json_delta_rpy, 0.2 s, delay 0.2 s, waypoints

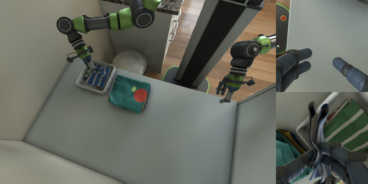R 449 -538 143, 17 18 -97, -46 -85 -24, 0, tips 0 -13 144, 12 2 146, -12 3 147. L 313 132 133, 27 7 -96, 93 23 28, 33, tips 0 26 145, 12 -24 146, -12 -25 147. Base. Camera 701 -104 831, -32 -20 -93, -43 90 -5

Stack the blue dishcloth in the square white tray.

{"right": {"position": {"x": -2.7, "y": -17.2, "z": -11.8}, "rotation": {"roll": -1.7, "pitch": 1.7, "yaw": -0.1}, "thumb": {"thumb_x": 0.0, "thumb_y": 28.5, "thumb_z": -16.6}, "index": {"index_x": 0.0, "index_y": -21.5, "index_z": -12.5}, "middle": {"middle_x": 0.0, "middle_y": -24.7, "middle_z": -14.6}}, "left": {"position": {"x": -0.6, "y": 1.0, "z": 0.1}, "rotation": {"roll": 0.0, "pitch": 0.0, "yaw": -0.3}, "thumb": {"thumb_x": 0.0, "thumb_y": -0.1, "thumb_z": -0.1}, "index": {"index_x": 0.0, "index_y": -0.3, "index_z": 0.1}, "middle": {"middle_x": 0.0, "middle_y": 0.4, "middle_z": 0.0}}, "base": {"forward": -0.1, "left": 0.0, "turn_left": 0.0}}
